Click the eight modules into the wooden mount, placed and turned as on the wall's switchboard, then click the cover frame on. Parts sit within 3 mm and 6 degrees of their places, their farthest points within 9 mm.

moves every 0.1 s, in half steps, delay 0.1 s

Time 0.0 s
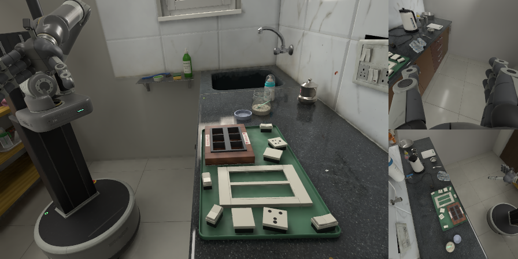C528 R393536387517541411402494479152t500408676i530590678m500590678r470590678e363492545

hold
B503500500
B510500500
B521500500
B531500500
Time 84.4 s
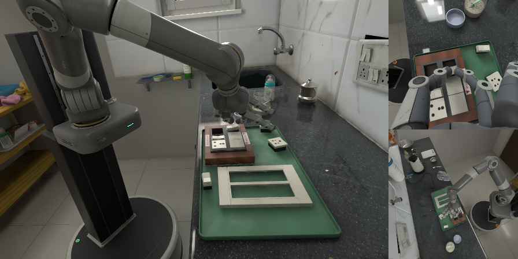C528 R530591426515582555596500474004t500485676i530622659m500512678r470625657e429496382

hold
hold
hold
R500510500
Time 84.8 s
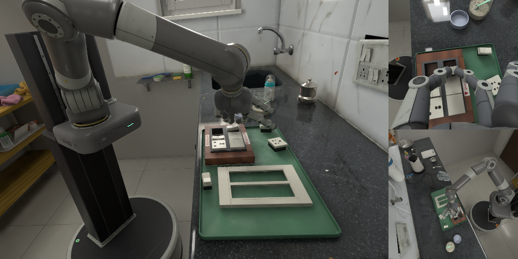C528 R530591426513582556597500477004t500485676i530622659m500512678r470625657e430497381

R500518500
R498522500e502512490
R498520502e500510490
R500522502500502500500
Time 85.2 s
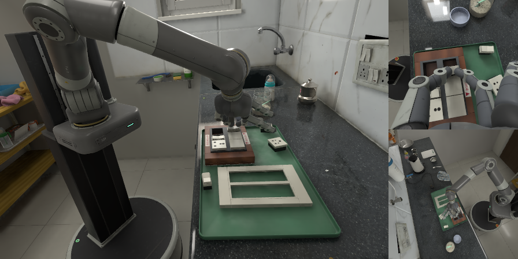C528 R529595426513582556597500477003t500486676i530622659m500512677r470625657e430499380

R500524502
R501528504m500501501
R501534504t500502499i500502498m500496499r500499501
R501536504t500507498i500499501m500489496r500493506
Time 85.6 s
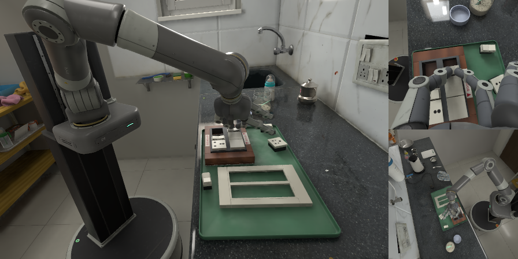C528 R529597426513581556597500476002t500487674i530622659m500512677r470625657e431499379

R502540502t500511496i500495504m500481491
Rt500511496i500492506m500480490r500492506
Ri500491507m500482491r500492506
Ri500492506m500481490r500492506
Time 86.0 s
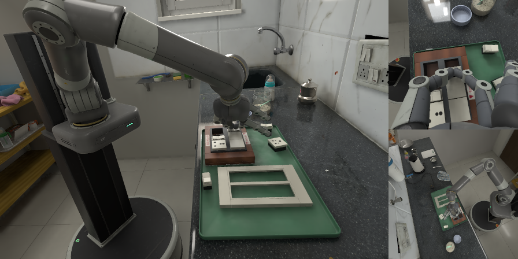C528 R528597427513581557597501477000t500491671i530614665m500508676r470616664e431500379

Rt500510497i500492505r500492505
R509530498t500509498r500493504
R509502496t500500501i500502499m500492495r500501500
R509474496t500482504i500512491m500514501r500511493
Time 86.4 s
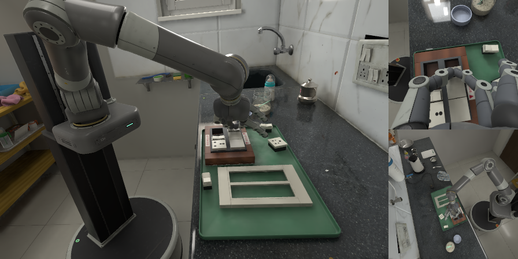C528 R529597426513582556597501477000t500490672i530608670m500508676r470608669e431499379

R516470501501500496500t500475503i500513490m500529502r500515489
R521482506503500495500t500472503i500508494m500529503
R533496509507498495500i500507494r500507494
R538498512509498496500
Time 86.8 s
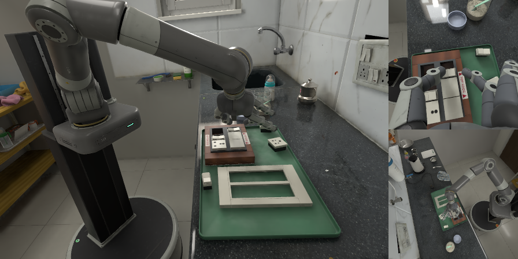C528 R534593427514580559597499477048t500464676i530619662m500536678r470623659e433500379

R538500512507500493500t500495500i500506495
R538502512507500493500
R540504512509498496500
R541506510509498496500
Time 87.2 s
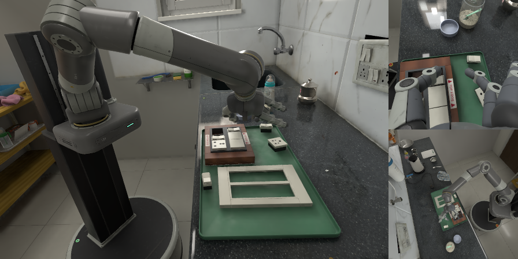C528 R543593430516575564598497478055t500460676i530625657m500538678r470625657e439507377

R538506512509500494500
R538506512509500494500
R538508512509500496500
R538510512507500495500
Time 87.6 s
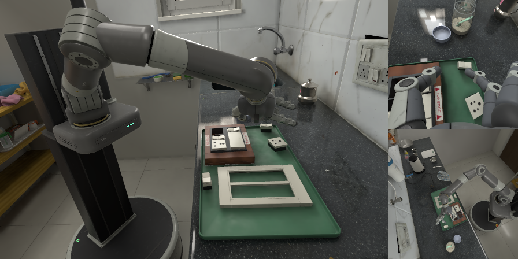C528 R552594433518570569598496479055t500460676i530625657m500538678r470625657e446515376

R538510512507498493500
R536512511509498494500
R531512508507500495500e522538494
R521508506505500497500
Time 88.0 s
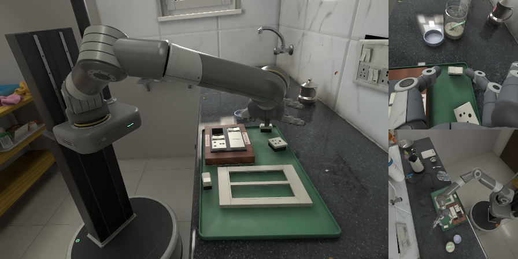C528 R560597436519565573598494480055t500460676i530625657m500538678r470625657e452523376

R511504504
hold
hold
R498498498
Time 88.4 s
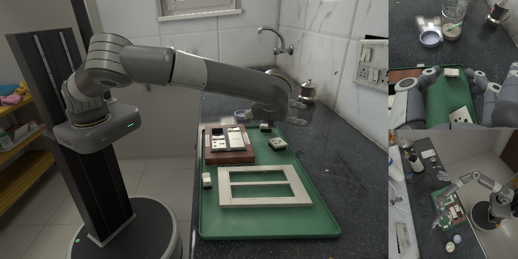C528 R561597437520564574598493480055t500460676i530625657m500538678r470625657e453525376

hold
hold
R500520508
R503538517
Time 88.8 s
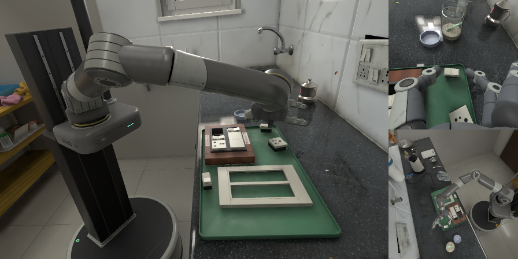C528 R561599437520564574598493480055t500460676i530625657m500538678r470625657e453526376

R503538515
R502528509
R499518504
R500512500t500504500m500496500
